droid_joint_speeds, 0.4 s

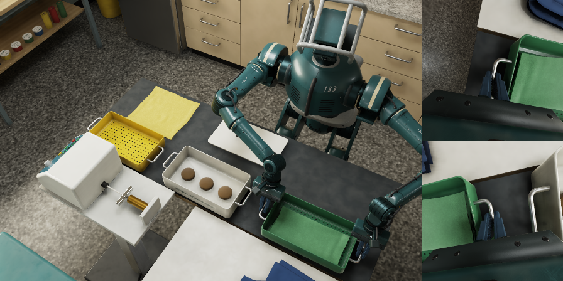R joints 97 8 -106 81 -100 70 -106, 546 16 43, 34 1 -94, 3 -100 -1, 7. L joints 75 66 -77 94 74 -72 30, 538 384 43, 34 1 -94, 1 -100 -1, 7. Torso joints 299. Base. Camera 1276 324 1420, -51 -37 -77, -52 85 -6

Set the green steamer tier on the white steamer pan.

[0.24, 0.07, 0.17, 0.05, 0.20, 0.23, -0.10, 1.00, 0.25, -0.03, 0.16, 0.03, 0.12, -0.38, -0.01, 1.00, 0.000, 0.000, 0.000, 0.000]
